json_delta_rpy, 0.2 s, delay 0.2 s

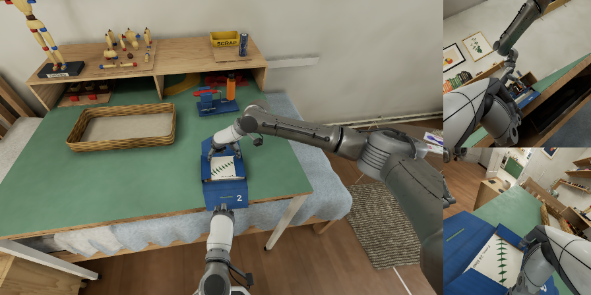R 605 -6 36, 0 0 -100, -4 100 0, 67, tips 9 -7 133, 17 105 136, 6 48 80, -11 44 71. L 403 -19 -2, 70 -6 -71, -70 6 -71, 0, tips 22 -48 87, 19 -52 134, 6 -47 80, -11 -43 72. Base. Head 0 49. Camera 132 0 642, 66 0 -75, 0 -100 0

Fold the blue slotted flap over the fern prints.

{"right": {"grip": 0.63}, "left": {"position": {"x": 6.2, "y": 0.3, "z": 23.3}, "index": {"index_x": -0.4, "index_y": -1.1, "index_z": 0.7}}}
